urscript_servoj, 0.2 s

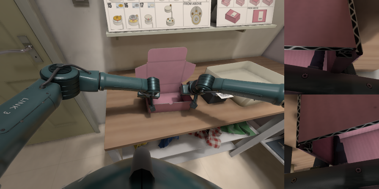R joints 85 53 -102 101 -128 54 -118, 574 -252 42, 58 2 -82, -2 100 1, 10. L joints 87 3 -108 78 -125 71 -97, 567 -25 26, 55 8 -83, 2 99 11, 24. Torso joints 296. Base. Head 0 43. Camera 109 1 470, 73 0 -68, 0 -100 0
servoj([1.4905, 0.9167, -1.7853, 1.7603, -2.2264, 0.9422, -2.0533]) # right
rq_move(232) # right
servoj([1.5207, 0.0558, -1.8789, 1.3552, -2.1740, 1.2471, -1.6951]) # left
rq_move(200) # left
set_torso([0.296])
set_base([0.000, 0.000, 0.0000])
set_head([-0.0017, 0.7500])

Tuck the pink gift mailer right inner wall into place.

servoj([1.4886, 0.8792, -1.8045, 1.7465, -2.2789, 0.9995, -2.0317]) # right
rq_move(235) # right
servoj([1.4942, 0.0276, -1.9147, 1.3309, -2.2247, 1.2433, -1.6493]) # left
set_torso([0.295])
set_base([0.000, 0.000, 0.0002])
